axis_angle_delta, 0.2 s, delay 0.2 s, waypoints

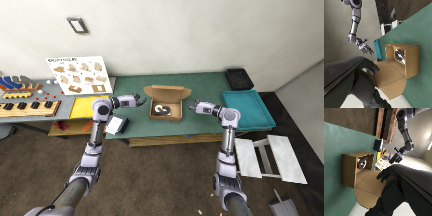R 614 -157 194, 83 31 -47, -35 94 0, 86, tips 15 -4 124, 25 97 125, 5 97 126, -11 41 66, -27 38 60. L 583 219 223, 86 -18 -47, 20 98 0, 86, tips 15 4 125, 25 -97 126, 5 -97 126, -11 -40 66, -27 -37 59. Base. Head 8 62. Camera 224 9 803, 47 7 -88, 14 -99 0

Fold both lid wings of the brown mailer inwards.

right position: 4.8 2.3 -1.1; rotation: -0.73 0.56 0.39 0.4; gripper: 8.6; thumb: 0.0 0.0 0.0; index: 0.0 -0.1 0.0; middle: 0.0 -0.1 0.0; ring: 0.0 0.0 0.0; little: 0.0 0.0 -0.1
left position: 5.5 -1.6 -4.0; rotation: -0.94 0.27 0.21 0.4; gripper: 8.6; thumb: 0.0 0.0 0.0; index: 0.0 0.0 0.0; middle: 0.0 0.0 0.0; ring: 0.0 0.0 -0.1; little: 0.0 0.0 0.0
base: 0.0 0.0 0.0
head: 0.9 0.1
